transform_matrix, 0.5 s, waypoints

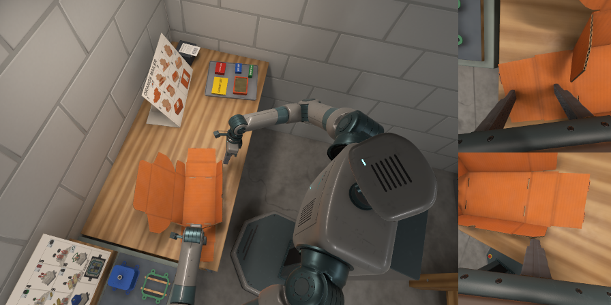R 479 -205 75, 6 31 -95, 40 -88 -26, 0. L 432 206 15, 0 0 -100, 41 -91 0, 88. Base. Camera 287 305 1329, 14 -40 -90, -91 -41 4
right matrix: 0.916 0.398 0.056 0.479 0.363 -0.879 0.308 -0.205 0.172 -0.262 -0.950 0.075; gripper: 0.000
left matrix: 0.912 0.411 0.002 0.432 0.411 -0.912 0.001 0.206 0.003 0.000 -1.000 0.015; gripper: 0.088
base: 0.000 0.000 0.000

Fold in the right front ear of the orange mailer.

right matrix: 0.916 0.397 0.052 0.540 0.364 -0.880 0.306 -0.155 0.168 -0.262 -0.951 0.055
left matrix: 0.912 0.410 0.003 0.433 0.410 -0.912 0.000 0.206 0.003 0.002 -1.000 0.004
